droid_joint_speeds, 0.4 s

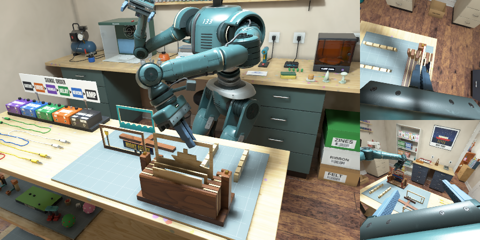R joints 55 37 -3 139 -99 83 -4, 375 -115 1302, 58 78 -23, 79 -46 41, 110. L joints 93 52 -98 59 -109 108 130, 492 530 1023, -32 43 -85, 81 59 0, 3. Torso joints 433. Base. Camera 788 1057 1402, -40 -79 -46, -88 48 -6

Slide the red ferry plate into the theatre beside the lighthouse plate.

[0.00, 0.00, 0.00, 0.00, 0.00, 0.00, 0.00, 0.00, -0.18, -0.02, -0.01, -0.04, 0.00, -0.17, 0.06, 1.00, 0.000, 0.000, 0.000, 0.000]
